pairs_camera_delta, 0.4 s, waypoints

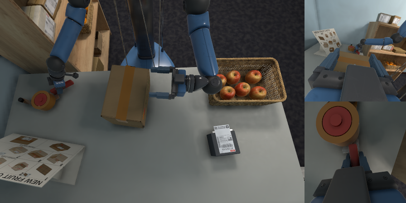R -546 -70 928, -40 48 78, -47 -83 28, 26. L 3 -75 611, -100 -5 4, 6 -95 30, 94. Base. Camera 879, -3 -30 -95

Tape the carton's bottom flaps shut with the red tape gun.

R: position x=+2 y=+3 z=+7 rotation rx=-1.0 ry=-1.7 rz=+0.4 grip=+26 | L: position x=+0 y=+0 z=+0 | base forward=+0 left=+0 turn_left=+0.0
